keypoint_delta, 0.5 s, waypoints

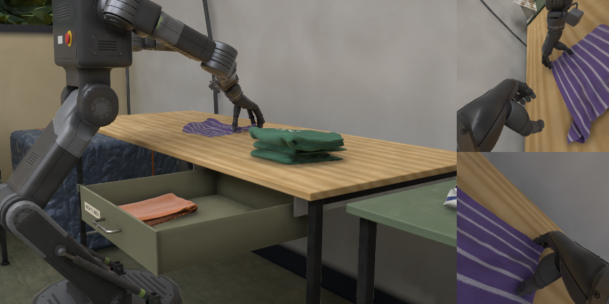R 66 267 2028, 4 100 3, 75 -5 65, 96, tips 15 -11 123, 21 104 125, 4 107 126, -12 106 122, -28 104 102. L -18 133 2246, 13 98 11, -80 4 60, 50, tips 15 -14 124, 21 -79 125, 4 -79 125, -13 -79 122, -28 -82 109. Base. Camera 1062, 0 18 98, 100 0 0

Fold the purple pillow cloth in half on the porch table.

R504502502504502504504498504t501503501i500501500m500500500r500500500l500500500 L499500500496501503503500497t500501500i500499500m500500500 B500500500
